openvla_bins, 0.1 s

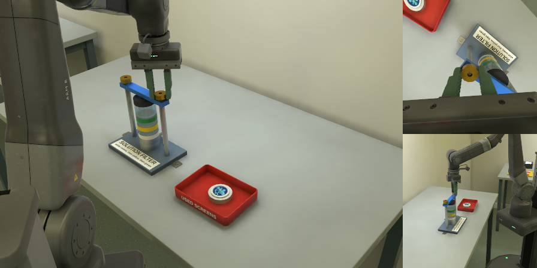R -99 -98 1014, 4 83 55, -100 0 7, 28. Camera 668, -4 -84 -55

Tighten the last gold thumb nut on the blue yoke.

128 128 128 130 167 154 0
